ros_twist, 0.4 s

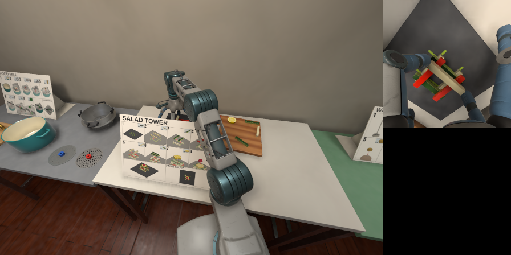R 698 165 69, 0 0 -100, 95 -30 0, 80, tips 0 -49 157, 107 0 150, 0 50 157, -107 0 150. Base. Camera 21 154 669, 70 -8 -71, -12 -99 0

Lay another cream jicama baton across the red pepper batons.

twist: {linear: {x: 0.001, y: 0.002, z: -0.019}, angular: {x: 0.00, y: 0.00, z: 0.00}}
gripper: {position: 0.085}
thumb: {thumb_x: 0.000, thumb_y: -0.019, thumb_z: 0.002}
index: {index_x: 0.000, index_y: 0.000, index_z: 0.000}
middle: {middle_x: 0.000, middle_y: 0.023, middle_z: 0.002}
ring: {ring_x: 0.000, ring_y: 0.000, ring_z: 0.000}
cmd_vel: {linear: {x: 0.000, y: 0.000}, angular: {z: 0.000}}
